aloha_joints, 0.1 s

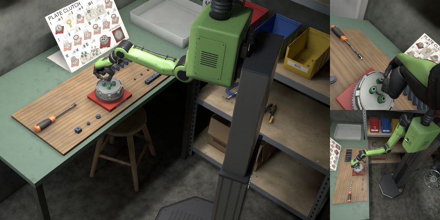R joints 17 2 81 -61 3, 585 -176 967, 0 0 -100, 100 -6 0, 0, tips 15 37 106, 20 53 108, 7 44 73, -10 41 65. Torso joints 928. Base. Camera -224 1238 2317, 24 -68 -69, -93 -37 4
[0.292, 0.036, 1.411, -1.063, 0.058, 0.00, 0.015, 0.037, 0.106, 0.020, 0.053, 0.108, 0.007, 0.044, 0.073, -0.010, 0.041, 0.065, 0.928, 0.000, 0.000, 0.000]

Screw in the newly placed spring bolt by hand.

[0.291, 0.032, 1.413, -1.063, 0.057, 0.01, 0.019, 0.035, 0.106, 0.019, 0.055, 0.108, 0.007, 0.044, 0.073, -0.010, 0.041, 0.065, 0.928, 0.000, 0.000, 0.000]
